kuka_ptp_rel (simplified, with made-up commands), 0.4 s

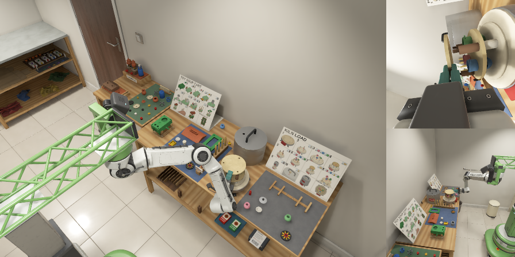R joints 30 86 146 77 -41 -108 -60, 822 -272 970, 94 34 0, 0 0 -100, 7. Torso joints 526. Base. Camera 5 -785 2305, 51 49 -71, 67 -74 -4

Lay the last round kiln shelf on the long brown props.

PTP_REL {A1 0.30, A2 -0.94, A3 0.28, A4 -1.09, A5 0.49, A6 -0.23, A7 -0.16}
GRIP(0.0)
